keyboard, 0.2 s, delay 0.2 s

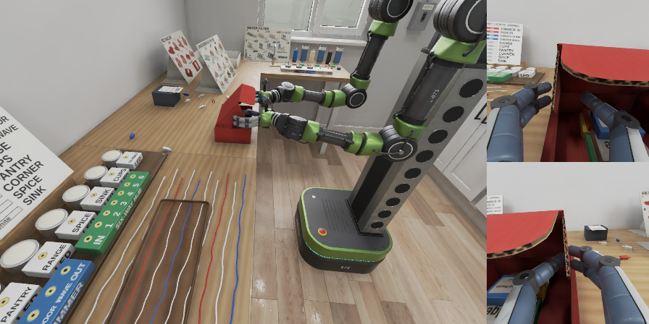R -1 392 994, -100 3 3, 3 -3 100, 0, tips 0 -8 145, 12 7 146, -12 10 144. L -9 395 799, -99 3 10, 10 3 99, 43, tips 0 28 145, 12 -32 146, -12 -32 146. Base. Camera 506, 2 62 79, 100 -4 0

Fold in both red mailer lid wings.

L> x3
